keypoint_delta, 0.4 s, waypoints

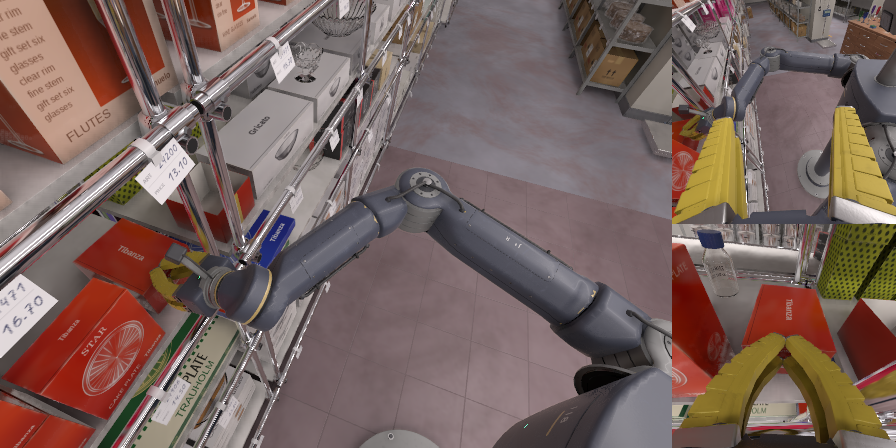R -295 559 329, -85 37 38, 41 0 91, 0. L -35 302 -21, 49 40 77, 85 -3 -52, 110. Camera 635, 4 77 64, 100 -5 0

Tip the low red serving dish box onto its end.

R522532491488456505488456505 L499500500
